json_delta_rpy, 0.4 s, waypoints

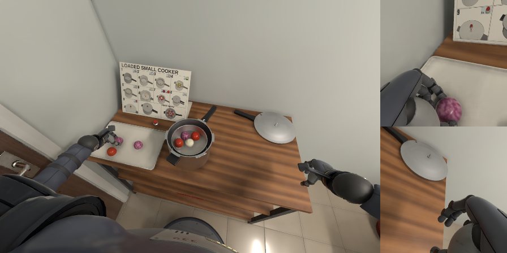R 437 -361 132, -1 0 -100, 96 -27 -1, 42, tips 14 18 124, 24 75 126, 7 76 125, -10 40 66, -21 39 59. L 445 525 19, 26 -23 -94, -66 -75 0, 24, tips 15 -18 124, 15 -70 125, 6 -43 68, -9 -40 61, -21 -40 55. Base. Camera 122 20 726, 58 16 -80, 26 -96 0

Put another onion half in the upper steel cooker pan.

{"right": {"position": {"x": 0.1, "y": 0.1, "z": 0.0}, "thumb": {"thumb_x": 0.1, "thumb_y": 0.0, "thumb_z": 0.0}, "index": {"index_x": 0.0, "index_y": 0.1, "index_z": 0.0}, "middle": {"middle_x": 0.0, "middle_y": -0.6, "middle_z": -0.1}, "ring": {"ring_x": -0.1, "ring_y": -0.1, "ring_z": 0.0}, "little": {"little_x": 0.3, "little_y": 0.0, "little_z": 0.1}}, "left": {"position": {"x": 0.2, "y": 0.1, "z": 3.9}, "grip": 0.10, "thumb": {"thumb_x": 0.0, "thumb_y": -5.0, "thumb_z": -1.0}, "index": {"index_x": 0.0, "index_y": 4.0, "index_z": -1.0}, "middle": {"middle_x": 0.0, "middle_y": -1.0, "middle_z": -2.4}, "ring": {"ring_x": -1.0, "ring_y": -1.0, "ring_z": -2.4}, "little": {"little_x": 0.1, "little_y": -0.5, "little_z": -1.3}}}
